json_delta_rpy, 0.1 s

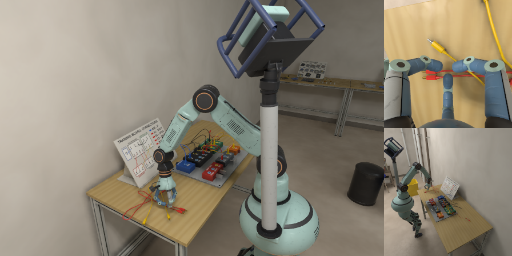R 385 200 860, -20 20 -96, 79 -55 -28, 18, tips 0 -19 132, 14 8 132, -14 8 132. Base. Camera -204 926 1661, 48 -78 -39, -85 -53 0

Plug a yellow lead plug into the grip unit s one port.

{"arm": {"position": {"x": -0.4, "y": 0.4, "z": -0.3}, "rotation": {"roll": 1.4, "pitch": 2.4, "yaw": -0.8}, "grip": 0.16}}
